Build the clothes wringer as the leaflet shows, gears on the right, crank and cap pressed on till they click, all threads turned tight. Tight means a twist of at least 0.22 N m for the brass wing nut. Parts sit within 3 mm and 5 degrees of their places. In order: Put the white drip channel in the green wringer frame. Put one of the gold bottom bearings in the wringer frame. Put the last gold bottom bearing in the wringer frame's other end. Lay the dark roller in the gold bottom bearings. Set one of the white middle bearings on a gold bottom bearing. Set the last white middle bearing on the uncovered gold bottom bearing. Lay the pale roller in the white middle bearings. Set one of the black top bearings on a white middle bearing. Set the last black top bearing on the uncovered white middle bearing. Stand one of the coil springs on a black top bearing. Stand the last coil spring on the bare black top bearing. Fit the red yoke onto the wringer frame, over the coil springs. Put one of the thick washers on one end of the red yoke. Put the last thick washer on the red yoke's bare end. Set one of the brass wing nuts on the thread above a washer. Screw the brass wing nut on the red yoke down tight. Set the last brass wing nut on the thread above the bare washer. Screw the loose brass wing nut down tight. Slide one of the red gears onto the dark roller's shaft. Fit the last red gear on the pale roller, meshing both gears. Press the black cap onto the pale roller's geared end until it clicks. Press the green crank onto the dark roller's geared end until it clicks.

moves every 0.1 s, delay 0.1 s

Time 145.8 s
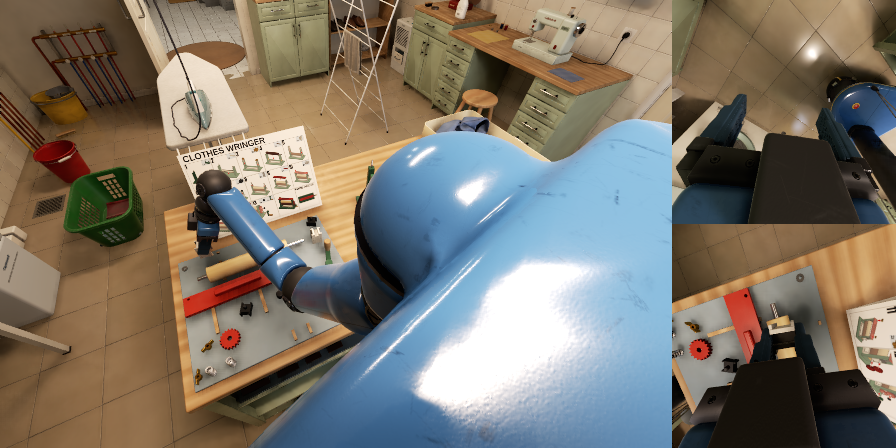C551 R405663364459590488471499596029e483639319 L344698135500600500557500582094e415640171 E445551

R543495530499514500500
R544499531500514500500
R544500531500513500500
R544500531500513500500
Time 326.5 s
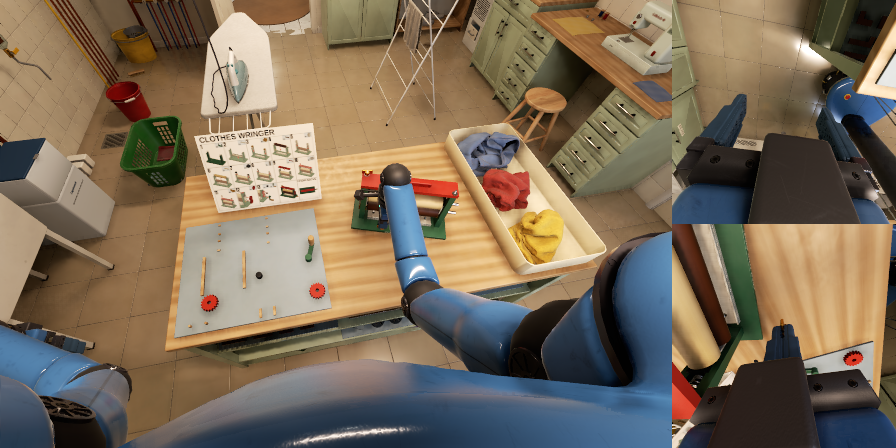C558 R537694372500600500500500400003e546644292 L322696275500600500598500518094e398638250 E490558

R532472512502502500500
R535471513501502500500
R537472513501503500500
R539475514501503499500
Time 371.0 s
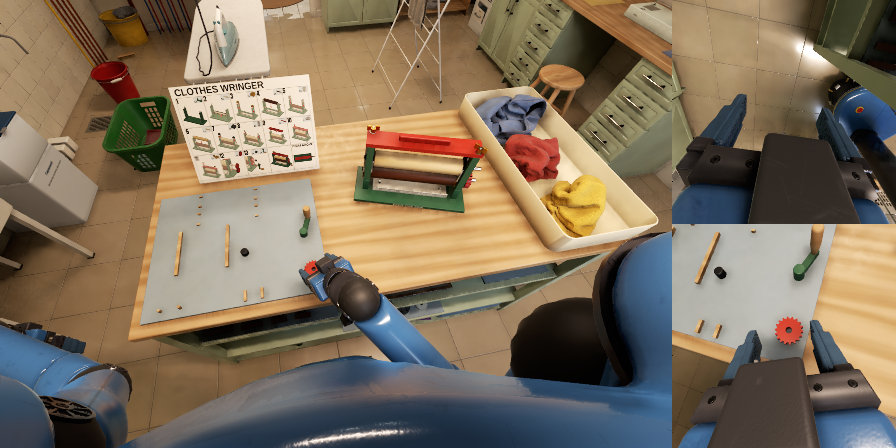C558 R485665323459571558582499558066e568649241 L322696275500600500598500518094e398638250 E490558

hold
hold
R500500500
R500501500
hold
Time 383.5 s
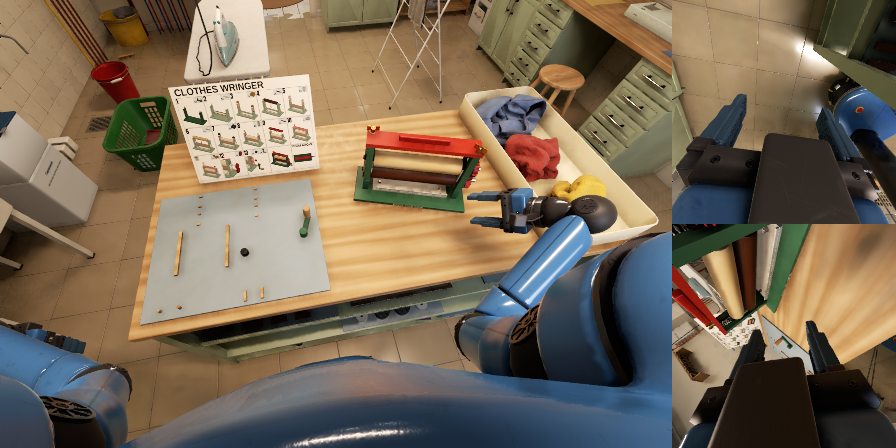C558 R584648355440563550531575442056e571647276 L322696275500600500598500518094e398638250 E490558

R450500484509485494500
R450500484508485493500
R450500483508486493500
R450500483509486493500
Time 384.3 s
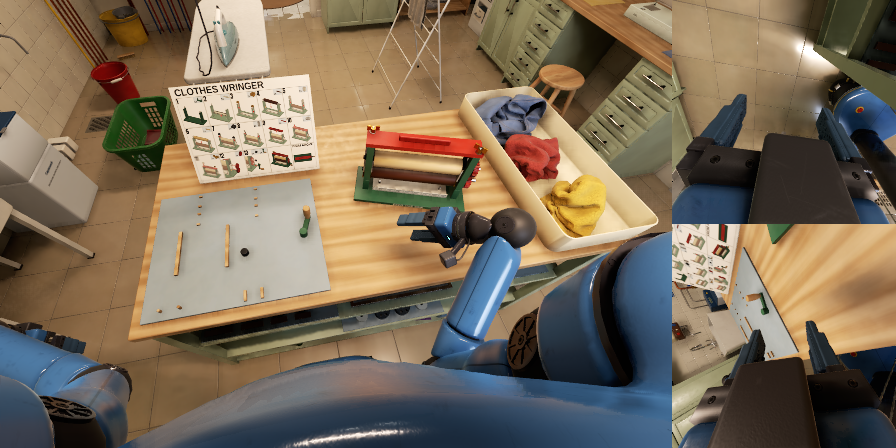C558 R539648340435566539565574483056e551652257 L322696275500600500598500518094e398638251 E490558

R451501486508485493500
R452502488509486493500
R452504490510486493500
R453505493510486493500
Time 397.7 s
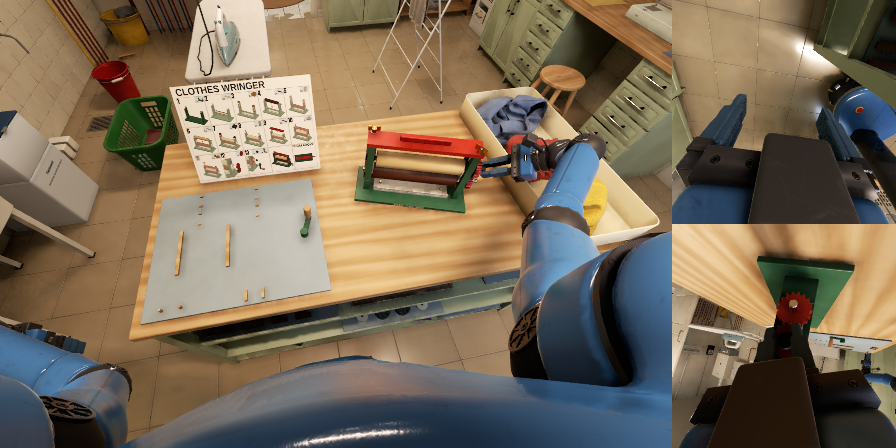C558 R608656397432566533488534407021e599609316 L322696275500600500598500518094e398638250 E490558

R499500500
R497500500
R496500500
R496500500
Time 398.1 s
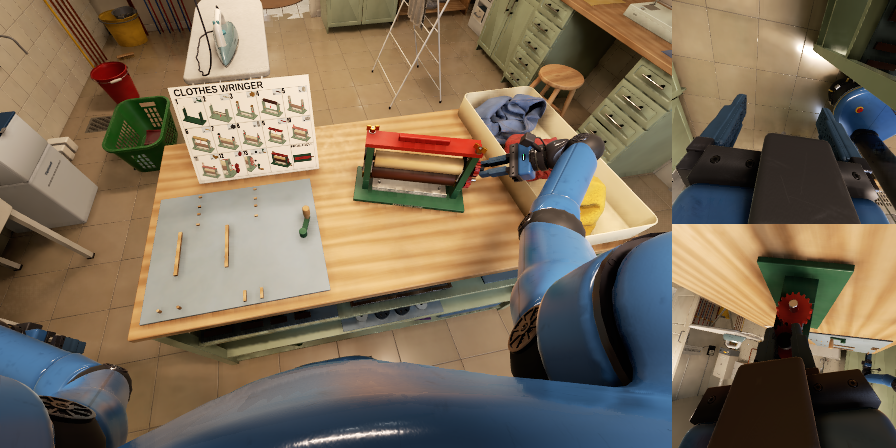C558 R606656398433566534487535407021e597611315 L321696275500600500598500518094e397638250 E490558

hold
hold
hold
hold
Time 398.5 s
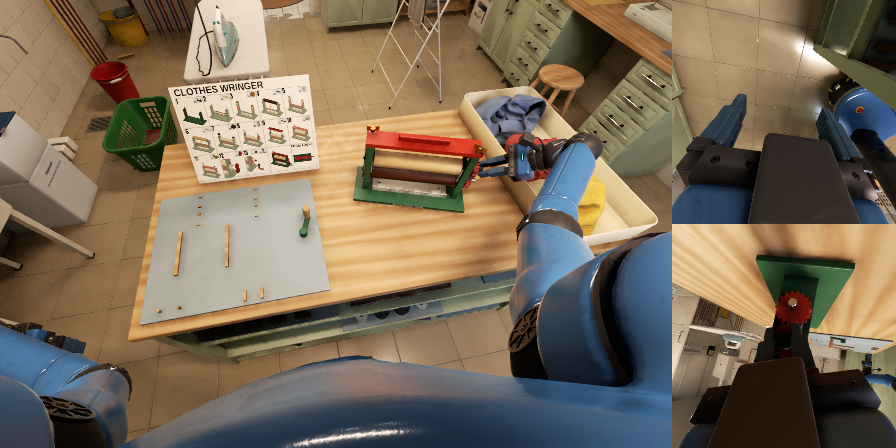C558 R606656398433566533488534407021e597611315 L322696275500600500598500518094e398638250 E490558

hold
R499500500500500500510
R499500500500500500508
hold
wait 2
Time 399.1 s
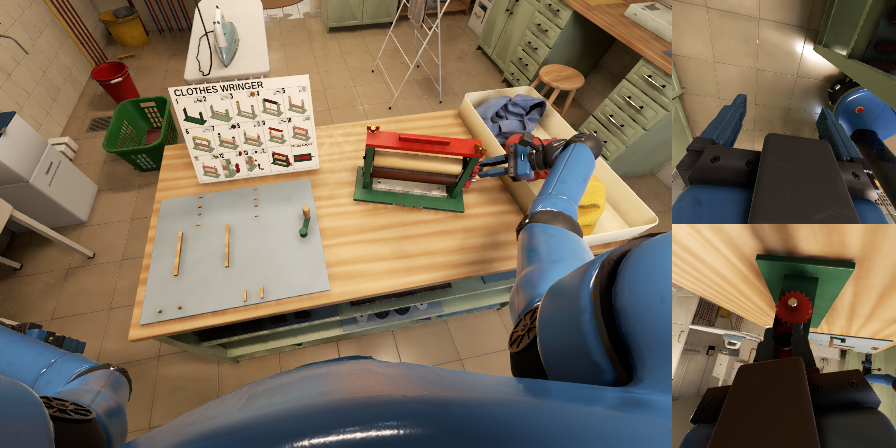C558 R606656398432566533488534407029e597611315 L322696275500600500598500518094e398638250 E490558

hold
R501500500
hold
hold
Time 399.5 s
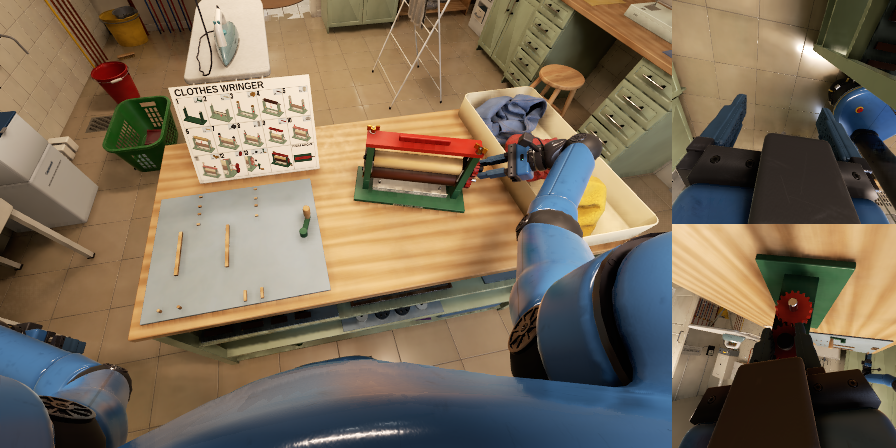C558 R606656398432566533488534407029e597611315 L322696275500600500598500518094e398638250 E490558

hold
R510489494500500500509
R520480488
R516482480504499497500
R506489472507498495500
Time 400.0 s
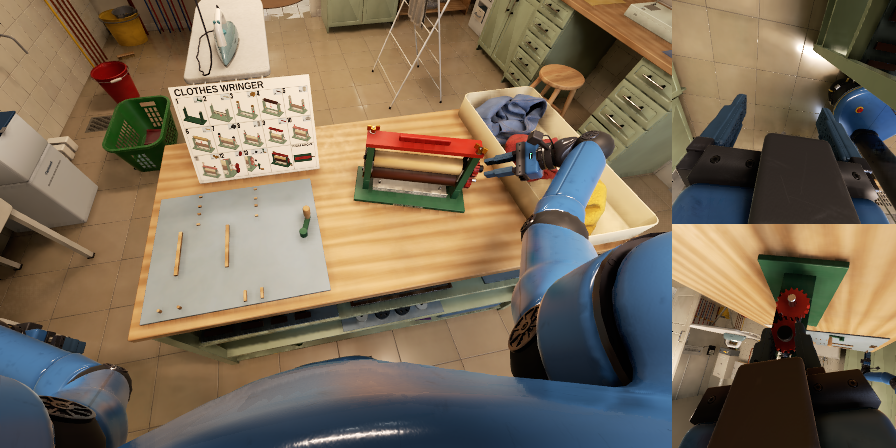C558 R610652395433566533487534407029e599611314 L322696275500600500598500518094e398638250 E490558

R495495467509496493500
R486498464511494490500
R476501468512492489500
R467501476511491489500
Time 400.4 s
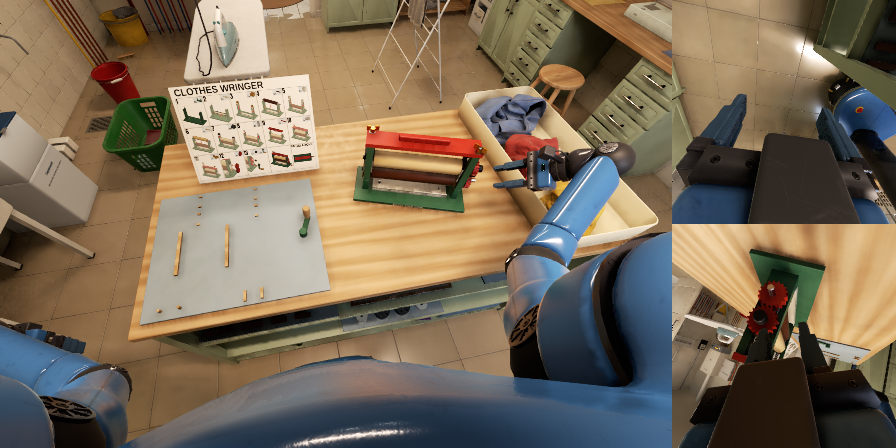C558 R609649381439569539497548412038e593627301 L322696275500600500598500518094e398638250 E490558

R461501482510490489500
R459502486510489489500
R458502487510489489500
R457501487509489489500
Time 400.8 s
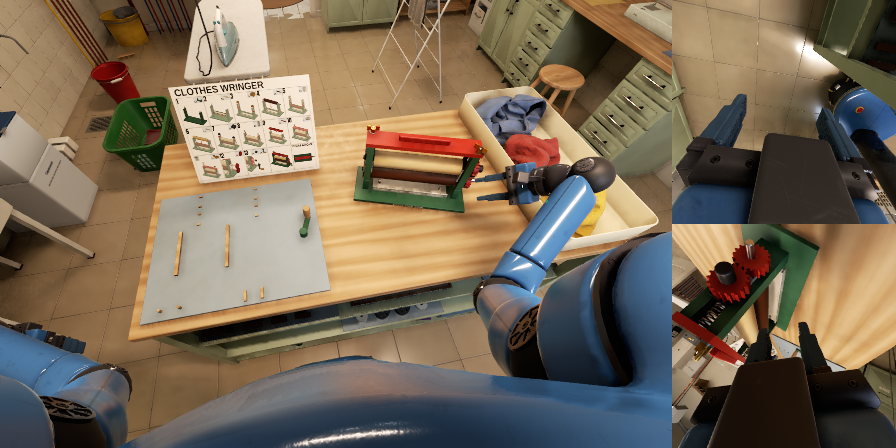C558 R594649372445572543519560423038e580640291 L322696275500600500598500518094e398638250 E490558

R456500486508489489500
R456500486508488488500
R456501486508488488500
R456501486507488489500
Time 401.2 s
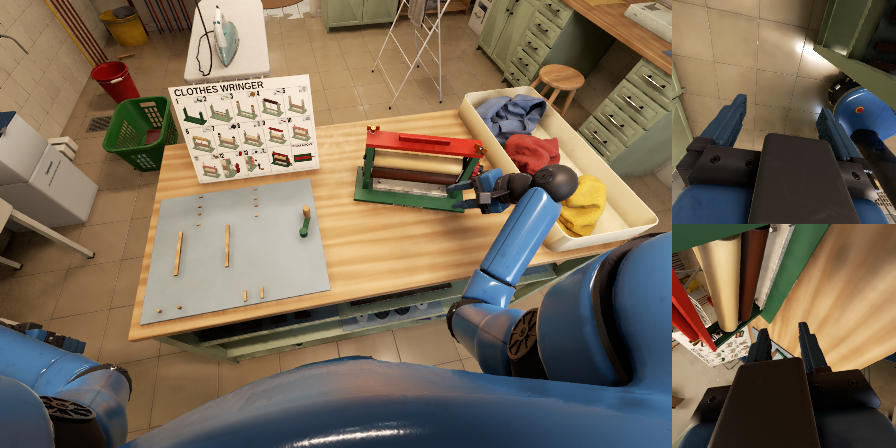C558 R574650366452576544543564437038e567646282 L322696275500600500598500518094e398638250 E490558

R455500486507488489500
R454500486507488488500
R454501486507488488500
R455502487507488488500
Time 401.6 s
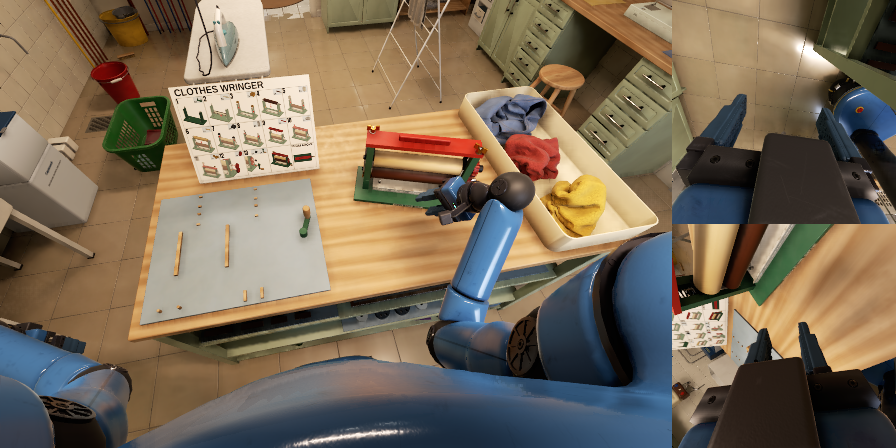C558 R554650360458579545565560454038e557650273 L322696275500600500598500518094e398638250 E490558

R456504489507489489500
R456505491507489489500
R456506493508488489500
R457507495509488489500
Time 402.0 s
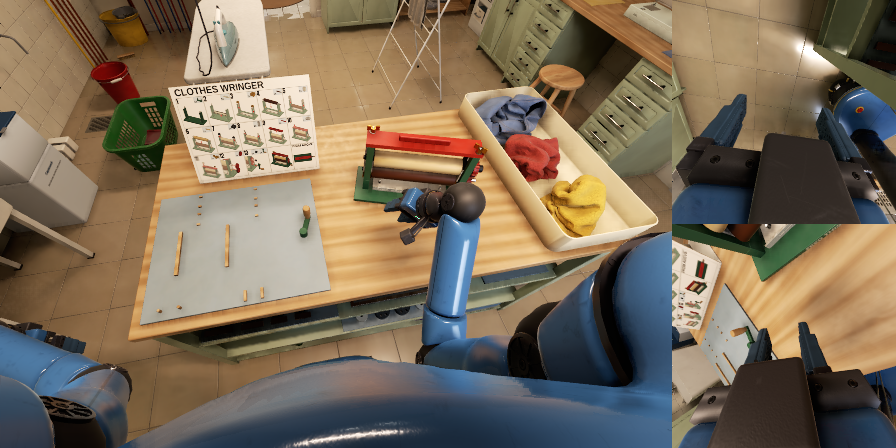C558 R534651355465581547582551473038e551652264 L322696275500600500598500518094e398638251 E490558

R457508496509489489500
R457509497509489489500
R458510498509489489500
R458510499509489489500
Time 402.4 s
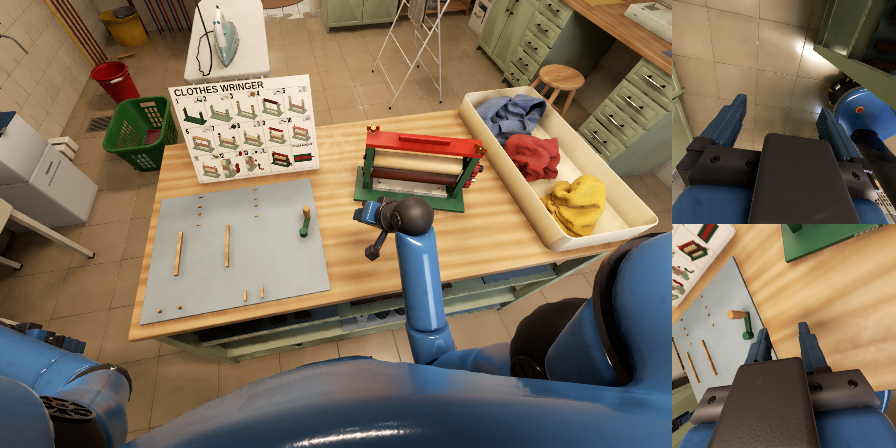C558 R514655353471580553593537495038e549652258 L322696275500600500598500518094e398638251 E490558

R458510500510489490500
R458510500510489490500
R458510499509489489500
R457510499509489489500
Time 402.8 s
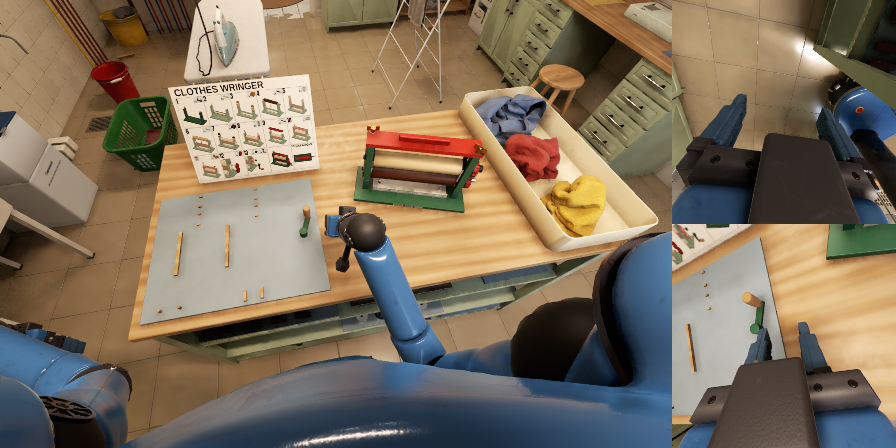C558 R496660352475576560597520515038e548652258 L322696275500600500598500518094e398638250 E490558

R461509499509489491500
R468507499507491493500
R480505500504495495500
R492501500502498498500
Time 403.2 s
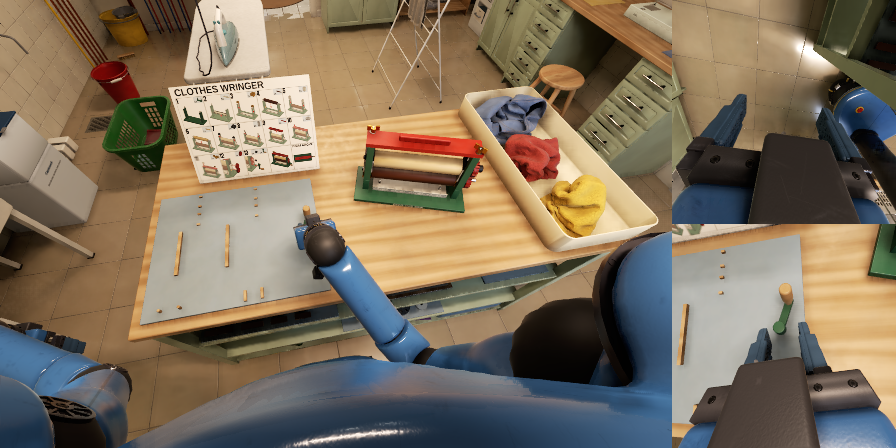C558 R478664352477572566595502531038e545652261 L322696275500600500598500518094e398638250 E490558

hold
hold
hold
hold
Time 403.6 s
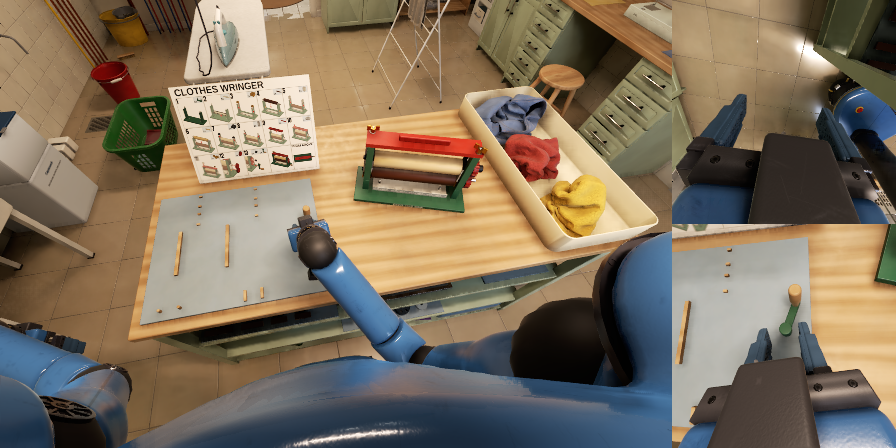C558 R476664352477571567594500533038e544652261 L322696275500600500598500518094e398638250 E490558

R497515509
R493528518
R493529518
R495526514
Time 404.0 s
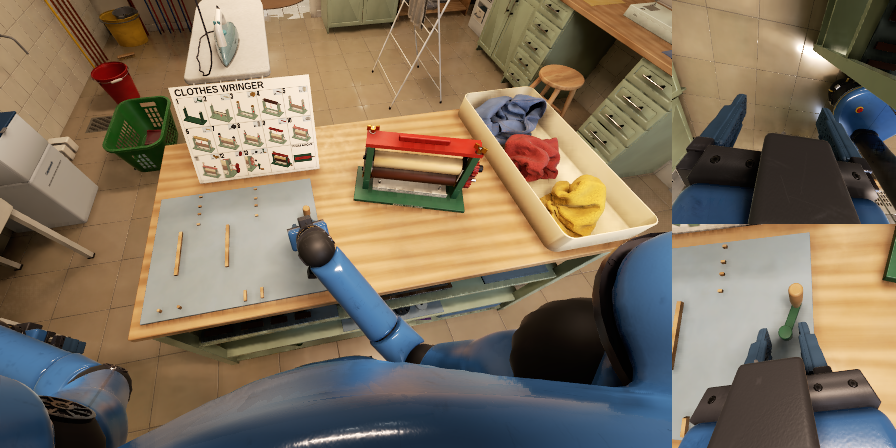C558 R475671356477571567594500533038e543652263 L322696275500600500598500518094e398638251 E490558

R497522507
R499518502
R500510499
R500503499
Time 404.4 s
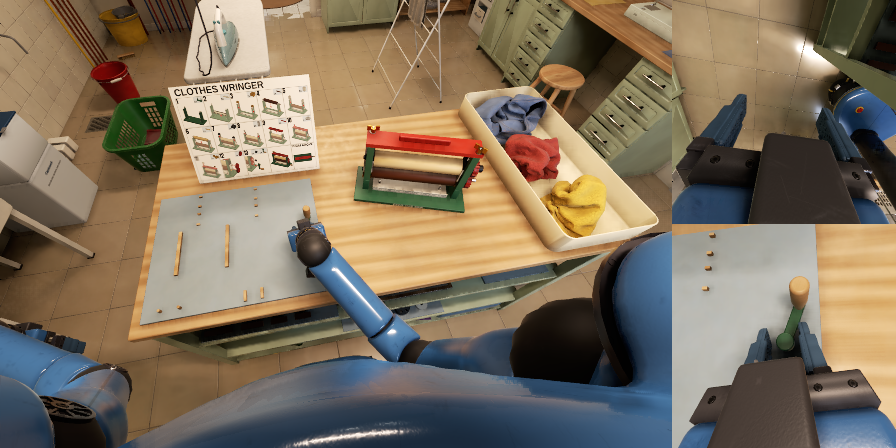C558 R473681359477571567594500533038e542651264 L322696275500600500598500518094e398638250 E490558

hold
hold
R500500500500500500477
hold
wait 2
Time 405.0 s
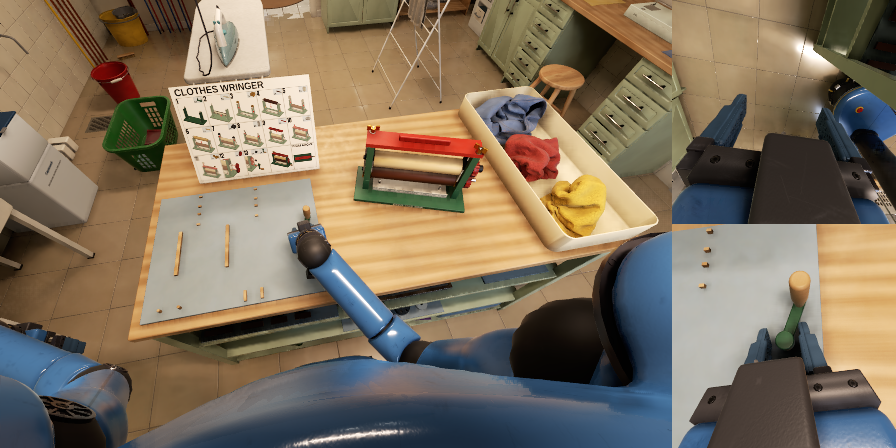C558 R473682359477571567594500533038e542651263 L322696275500600500598500518094e398638250 E490558

hold
hold
hold
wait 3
R501486500
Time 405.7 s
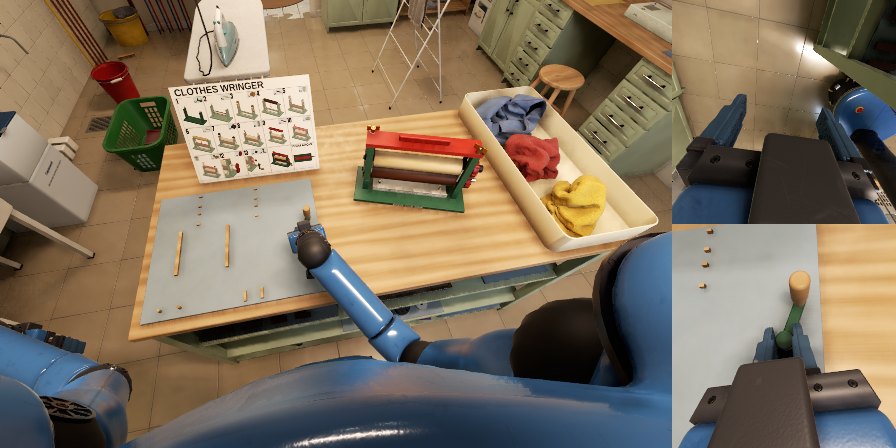C558 R473682359477571567594500533023e542651263 L322696275500600500598500518094e398638250 E490558

R503473501499500501500
R515472504497504504500
R529477507496508507500
R538481509495510510500
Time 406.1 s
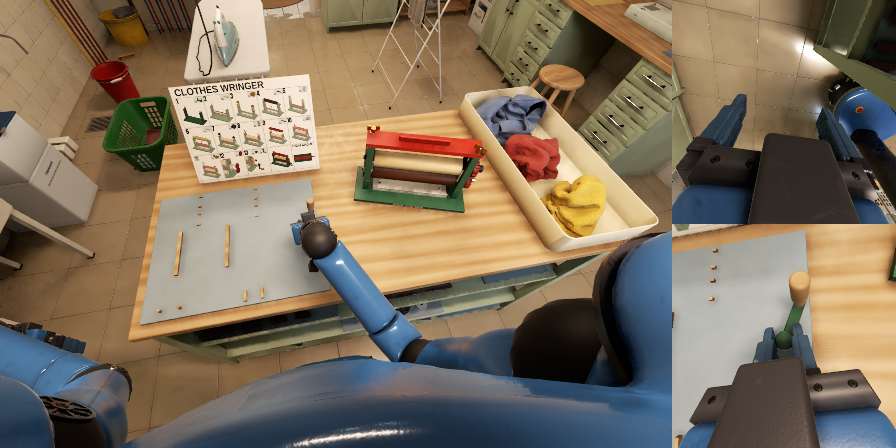C558 R478672360476572565596505529023e542651264 L322696275500600500598500518094e398638250 E490558

R542483510493511511500
R543483511493512510500
R543483511493513510500
R543483511493512511500
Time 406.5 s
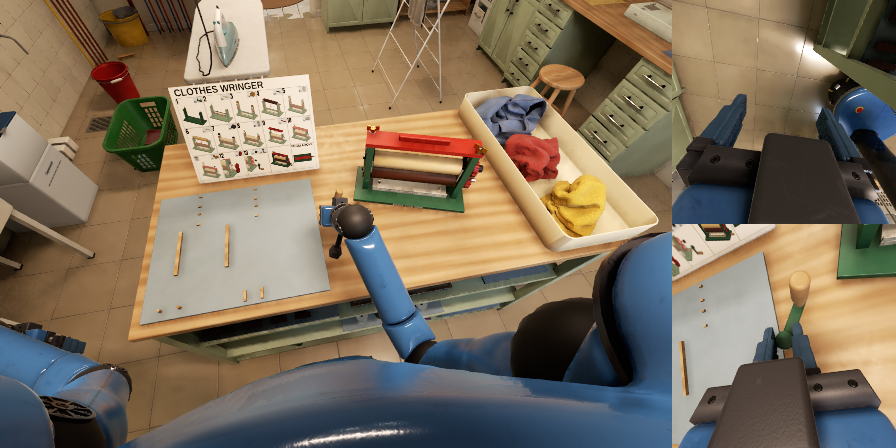C558 R496664365475575561597523511023e545652264 L322696275500600500598500518094e398638250 E490558

R543483511494512511500
R543483511494512510500
R543483511493512510500
R543483511493512511500
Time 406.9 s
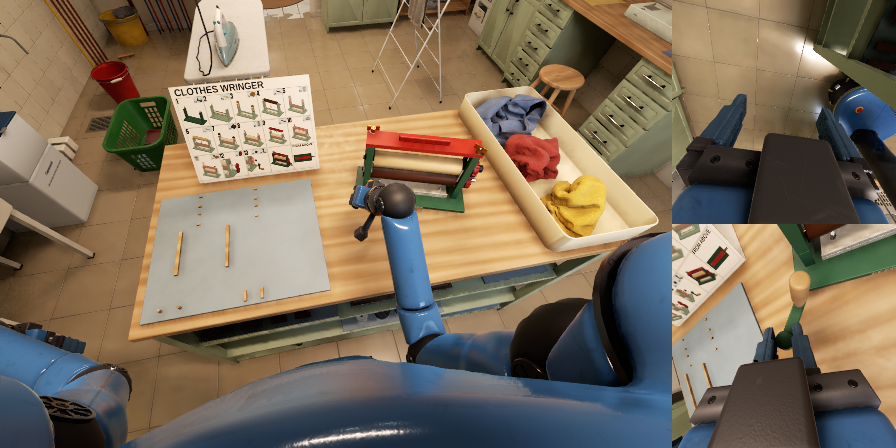C558 R516657370473577558591539490023e547651267 L322696275500600500598500518094e398638250 E490558

R543483511493512511500
R543483510493512510500
R542484510493512510500
R536486509494510509500
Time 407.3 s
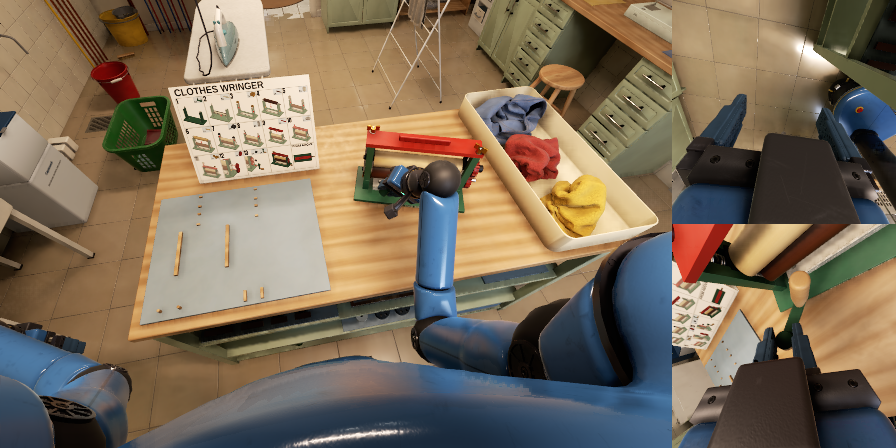C558 R535649375470579554580552469023e550650276 L322696275500600500598500518094e398638250 E490558

R528488507495508506500
R515493503498504503500
R504498501500501501500
hold
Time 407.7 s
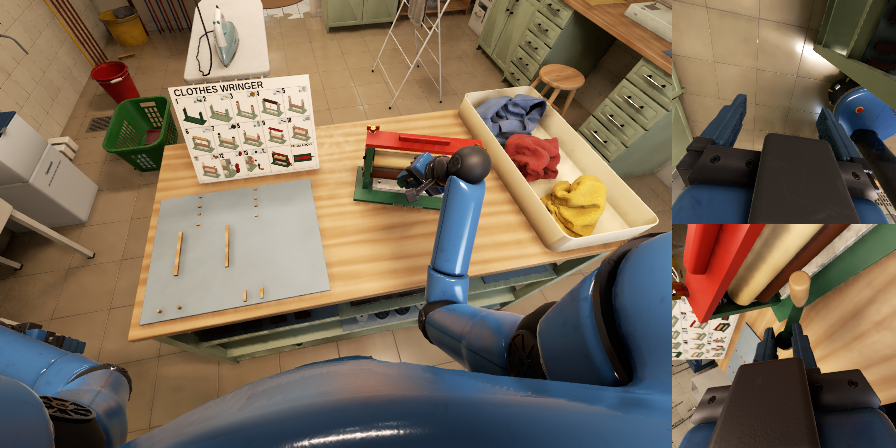C558 R545645377469579553572556459023e554647284 L322696275500600500598500518094e398638250 E490558

hold
hold
hold
R500502500 L500502500
R500508499e500508500 L500509500e500508500
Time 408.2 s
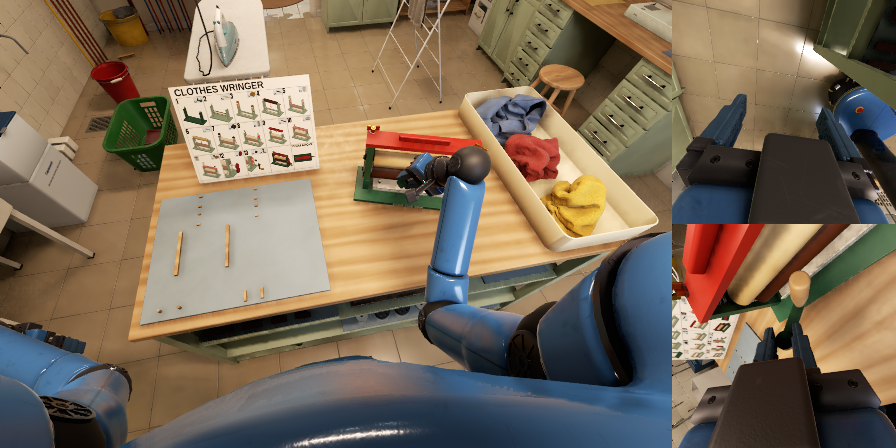C558 R545646378469579553572556459023e554648284 L322696275500600500598500518094e398638250 E490558

R500516499e500517500 L500516500e500517500
R500520500e500521500 L500521500e500521500
R500520501e500520501 L500520500e500520500
R500516500e500518502 L500516500e500519500
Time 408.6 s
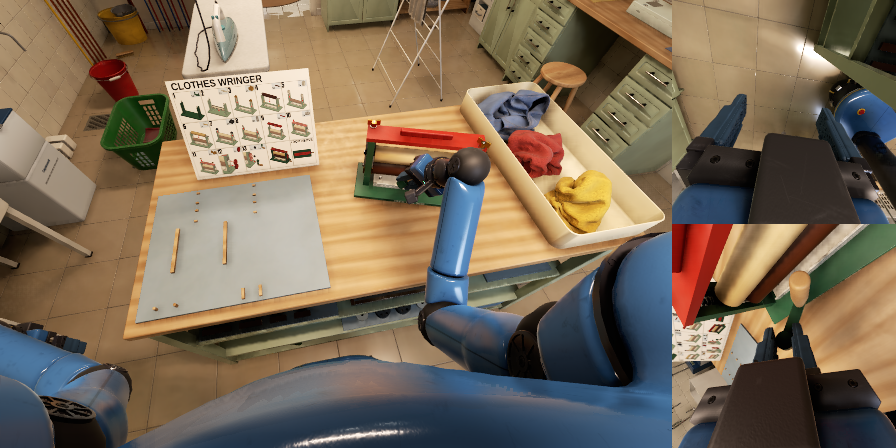C558 R545646377469579553572556459023e554648283 L322697275500600500598500518094e398638251 E490558

R500508499e500511502 L500508500e500512500
hold
hold
hold
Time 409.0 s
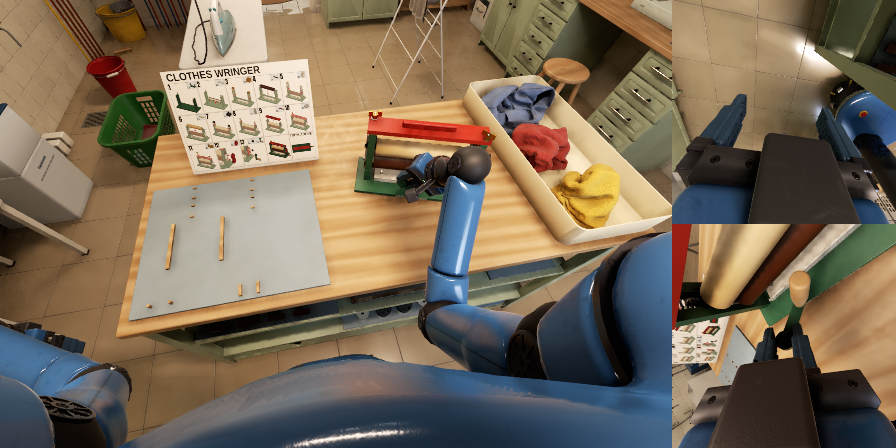C558 R545645377469579553572556459023e554647284 L322696275500600500598500518094e398638250 E490558

hold
R513500490498503503500
R527500479496506506500
R538499478495509508500
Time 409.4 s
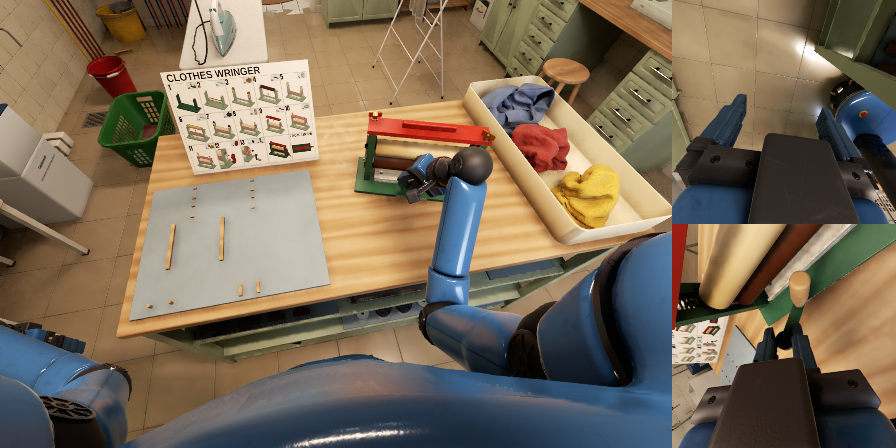C558 R547646376468579552570557456023e555648282 L322696275500600500598500518094e398638250 E490558

R543499482494511509500
R544500491493511510500
R543500501493511510500 L500500500
R543499508493512510500
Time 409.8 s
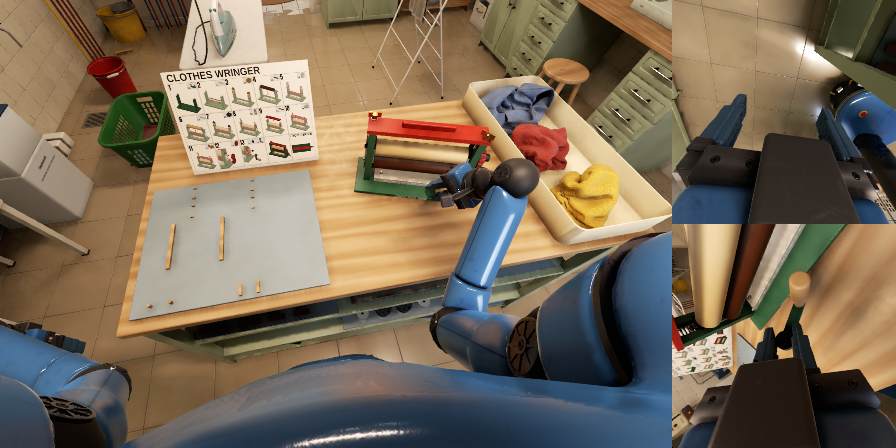C558 R565645369465579550554561442023e561648281 L322696275500600500598500518094e398638251 E490558

R542500510493512510500
R542499511493512510500
R542499511493512510500
R542499511493512510500
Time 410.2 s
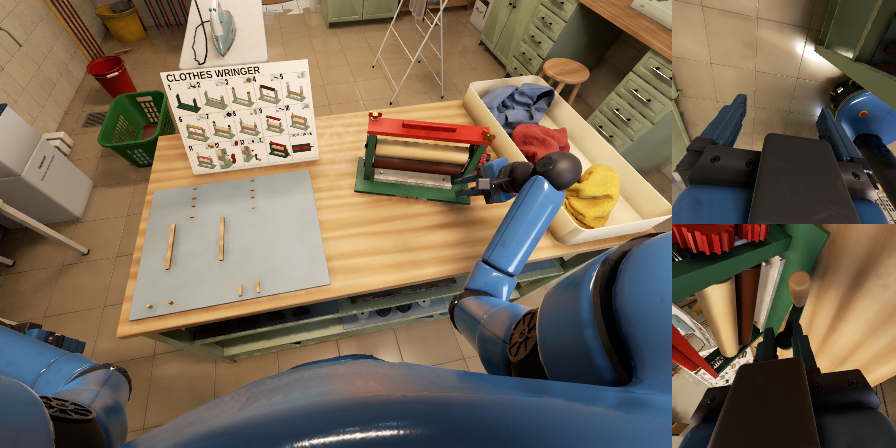C558 R584645373461579548532560427023e571643288 L322696275500600500598500518094e398638250 E490558

R541501512493512511500
R540505518493512510500
R537510524494511509500
R532516531495510508500
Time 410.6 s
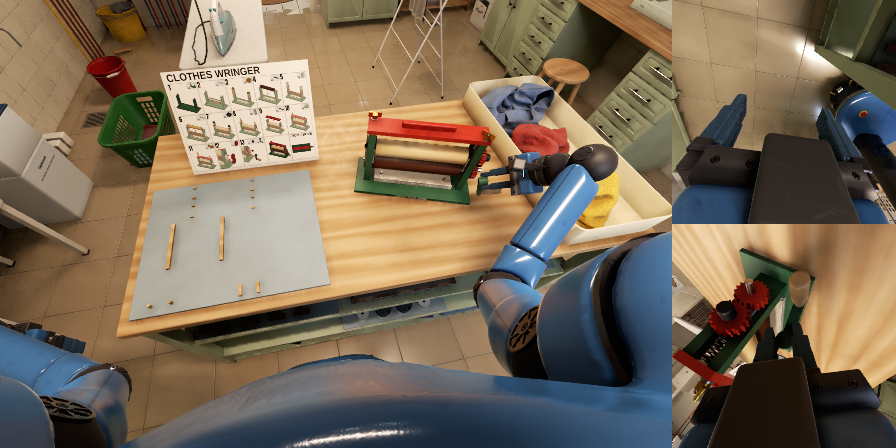C558 R602647379456577546508554417023e583636296 L322696275500600500598500518094e398638251 E490558

R526520534495509507500
R518520531496507505500
R511516525498505503500
R505508513
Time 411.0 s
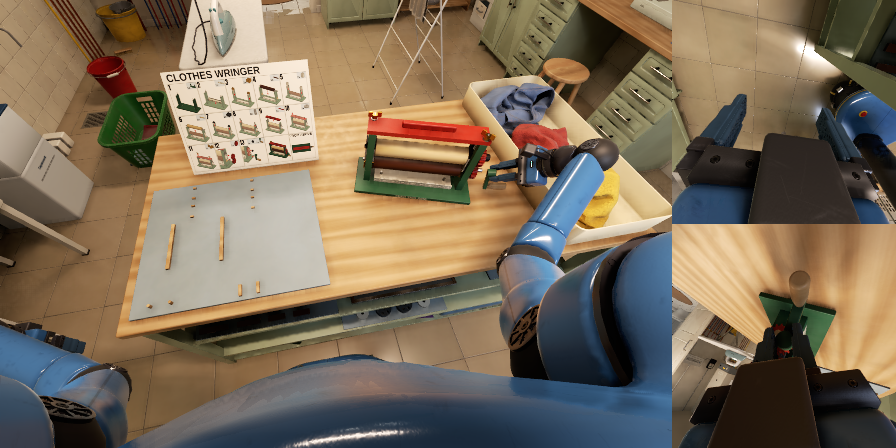C558 R614655393452575546491547412023e591625305 L322696275500600500598500518094e398638250 E490558

R502502504
hold
R499499500500500500500
hold
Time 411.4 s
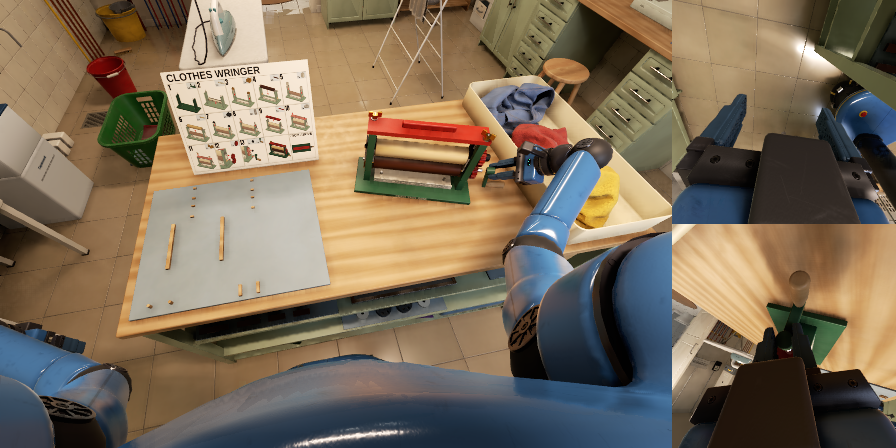C558 R615657397453575547488547412023e593622308 L322696275500600500598500518094e398638251 E490558

R499499500
R494498499
R488496499500500501500
R489497500
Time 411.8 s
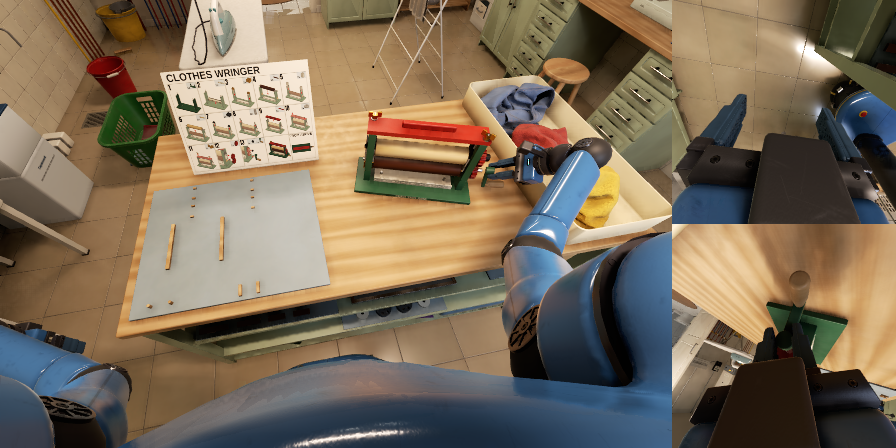C558 R614657396453575546488547412023e592623307 L322696275500600500598500518094e398638250 E490558

R493499500
R496499500
R496499501
R496501501
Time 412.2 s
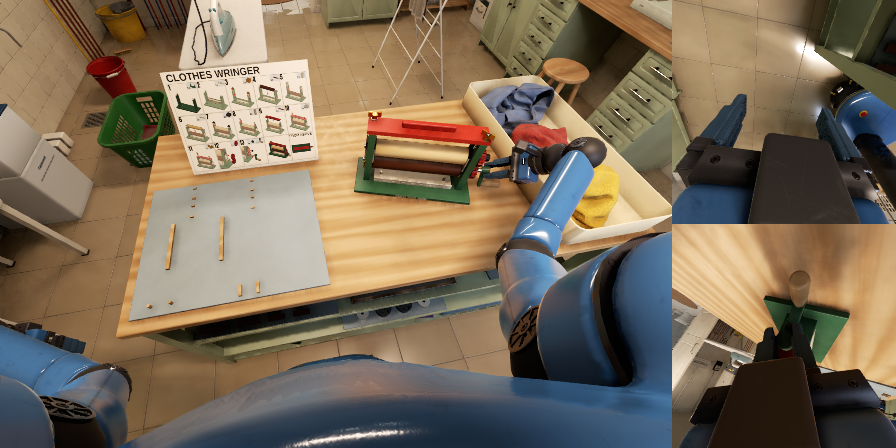C558 R611656396453575547487547412023e590624307 L321696275500600500598500518094e397638250 E490558

R496502502
R496503502
R498502502501499501500
R499503502501497506500
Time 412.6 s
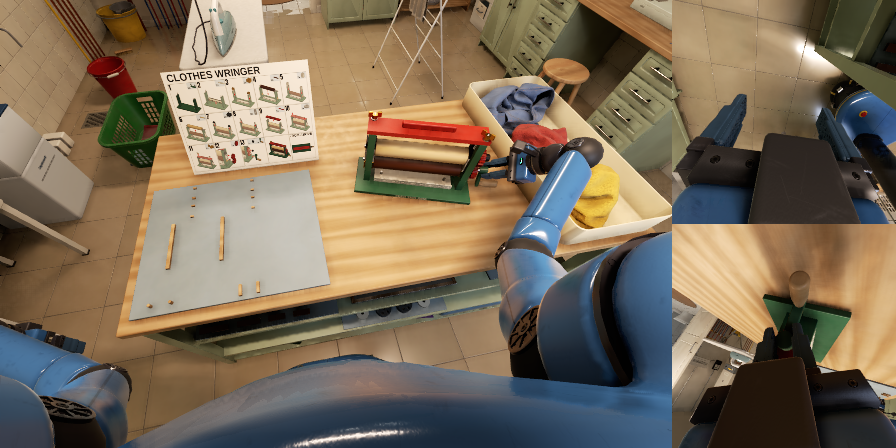C558 R610657397452574546488547412023e590624307 L322696275500600500598500518094e398638251 E490558

R499504502501495511500
R499503501502494512500
R499501501502494511500
R499500500501496506500
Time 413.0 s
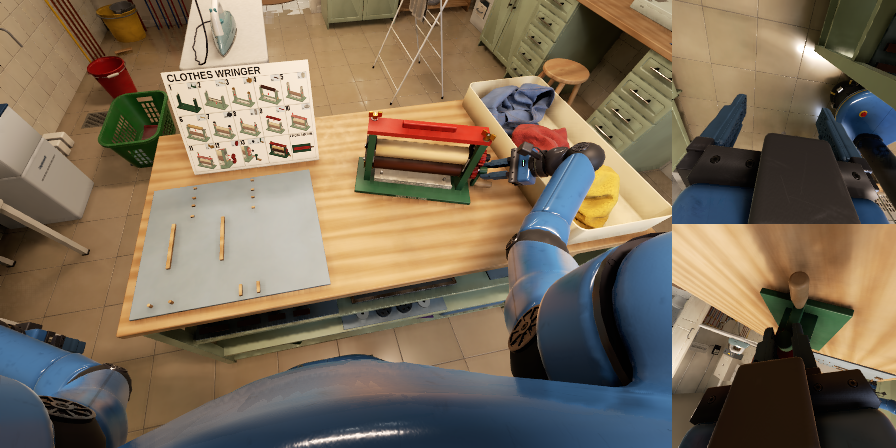C558 R609658398438565544487547413023e595619310 L322696275500600500598500518094e398638251 E490558

R499499500500499501500 L500500500
hold
hold
hold
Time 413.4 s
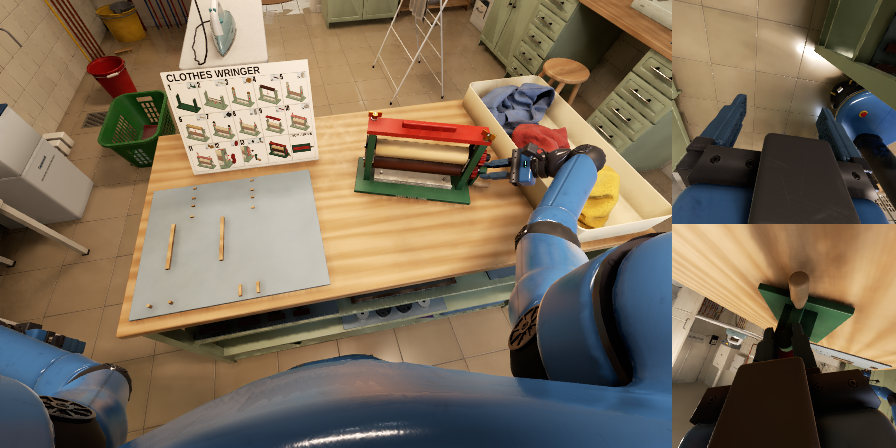C558 R609658398434562542488547413023e597615311 L322696275500600500598500518094e398638250 E490558

hold
hold
R501499499
hold
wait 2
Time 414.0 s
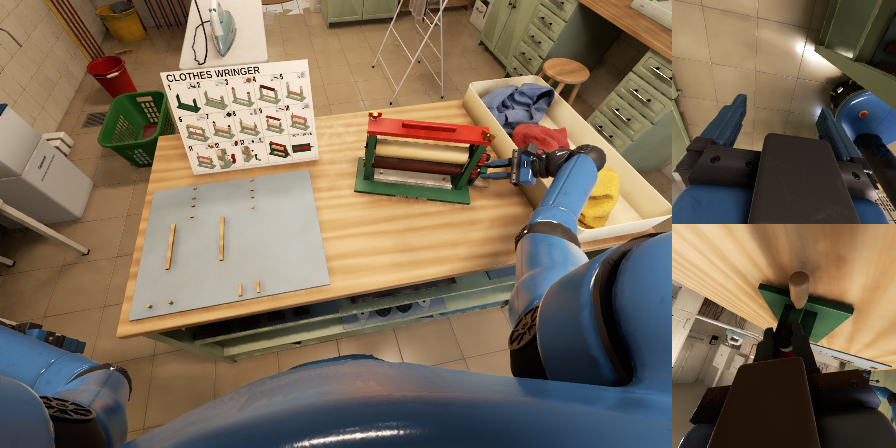C558 R609658397434562542488547413023e597615311 L322696275500600500598500518094e398638250 E490558

R495499500
R491499500
R490499501
R490499501
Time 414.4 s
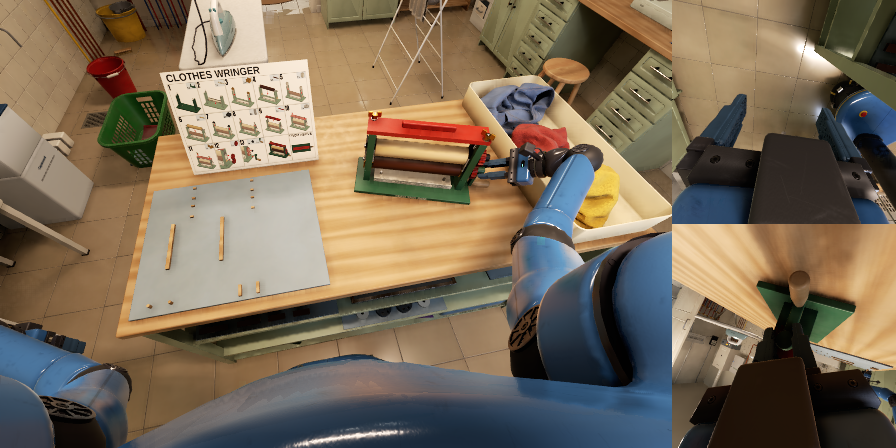C558 R607657398434562543488547413023e595617311 L321696275500600500598500518094e397638250 E490558

R487499502
R485499502
R485499501
hold
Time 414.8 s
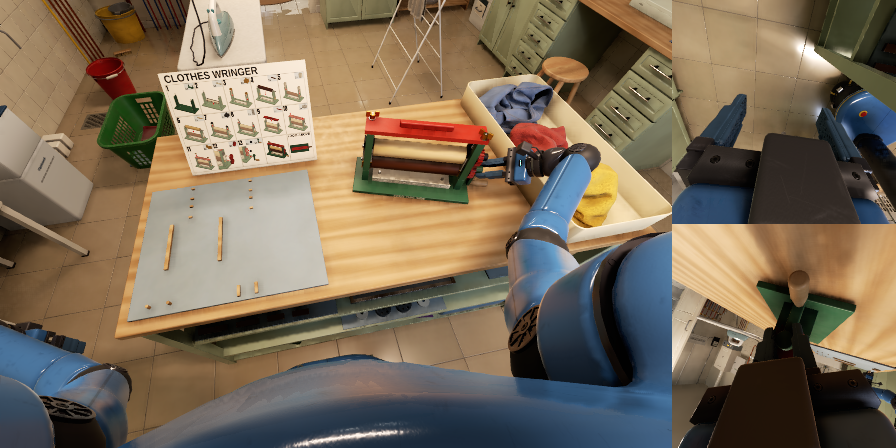C558 R605657398435562543487547413023e592619310 L321695275500600500598500518094e396638250 E490558

R486500501
hold
R486500501
R491500501
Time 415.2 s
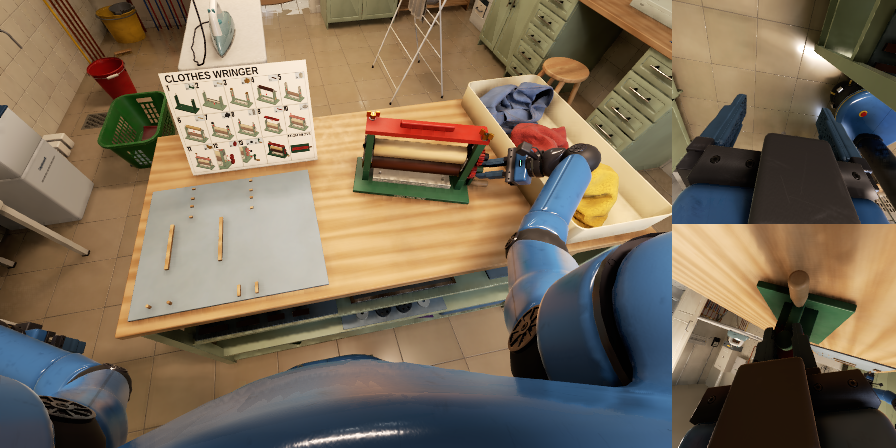C558 R605657398435563544487547413023e592619310 L321695275500600500598500518094e396638251 E490558

R497500500
R503500499
R508500499
R507500500
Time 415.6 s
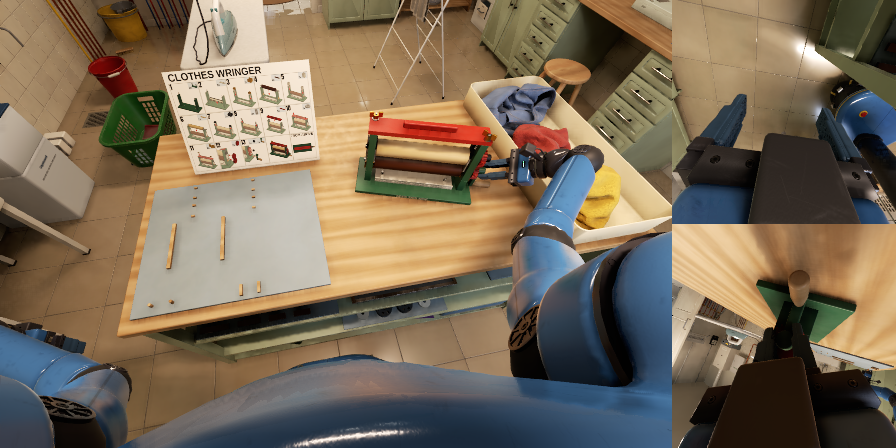C558 R608657397434562543487547413023e596617310 L322696275500600500598500518094e398638251 E490558

R505500499
hold
hold
R501500499
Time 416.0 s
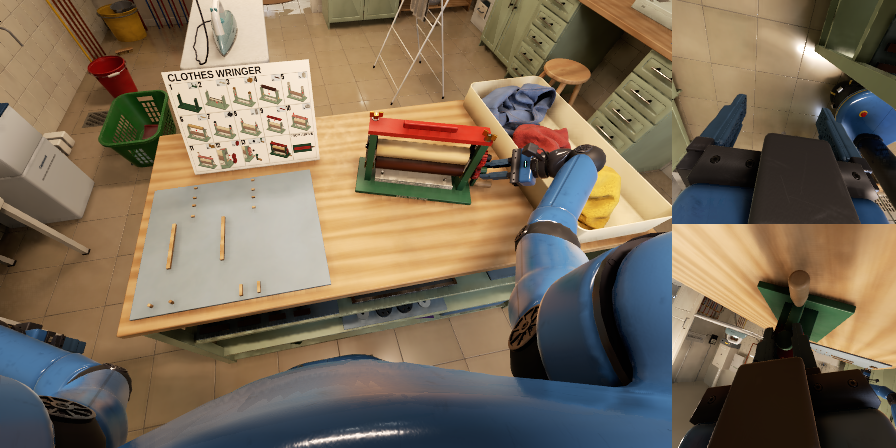C558 R609657397433561542488547413023e597615311 L322696275500600500598500518094e398638250 E490558

R500500500
R498500500
R497500499
R497500499
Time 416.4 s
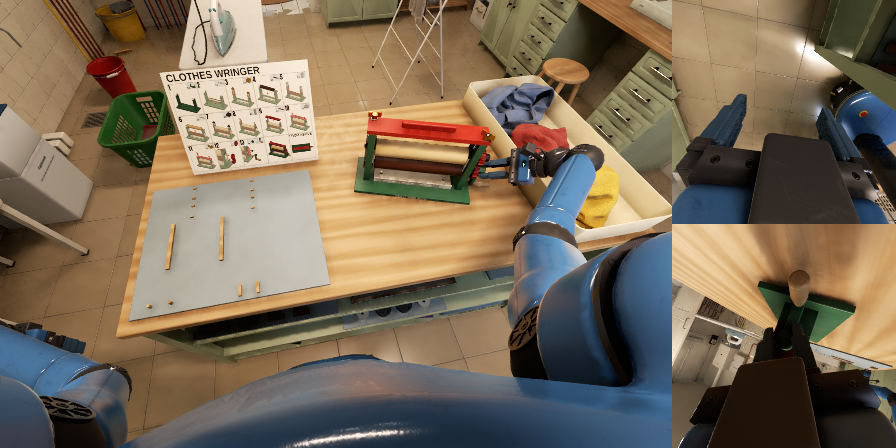C558 R608657398434562542488547413023e596616311 L322696275500600500598500518094e397638250 E490558

hold
hold
R496500500
R495500500
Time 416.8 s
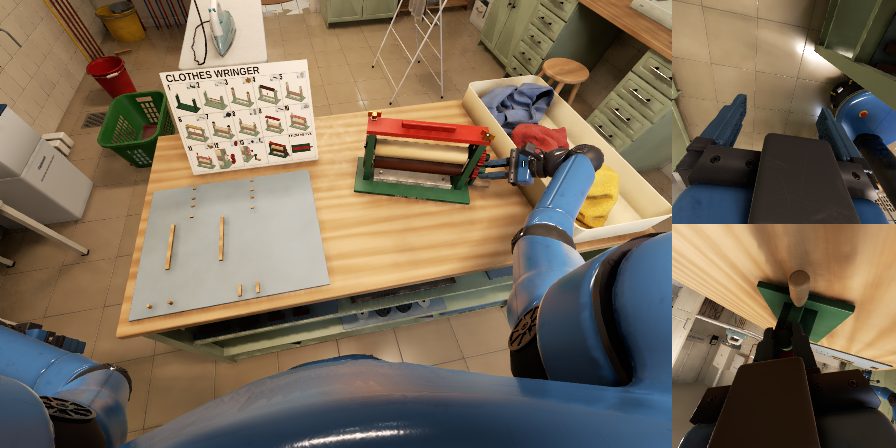C558 R607657397434562543488547413023e596617311 L321696275500600500598500518094e398638250 E490558

R496500500
R497500500
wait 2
R497500500500500500510
R497500500500500500508
hold
